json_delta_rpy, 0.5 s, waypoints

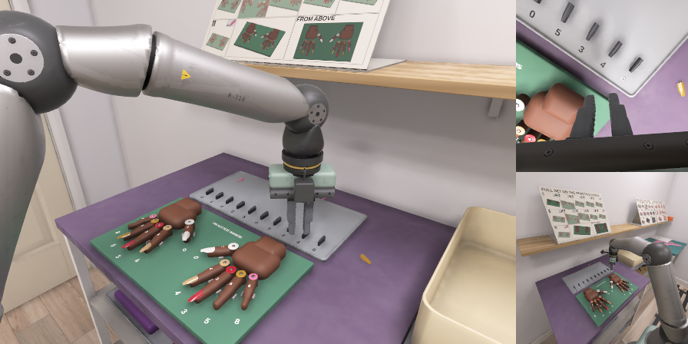R 548 -125 68, -1 0 -100, 66 -75 -1, 16. Base. Camera 125 -398 414, 68 60 -42, 65 -76 -2

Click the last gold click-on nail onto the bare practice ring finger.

{"arm": {"position": {"x": 68.4, "y": -101.5, "z": -23.5}, "rotation": {"roll": 0.1, "pitch": -0.5, "yaw": 17.5}}, "base": {"forward": 0.0, "left": -0.1, "turn_left": 0.0}}
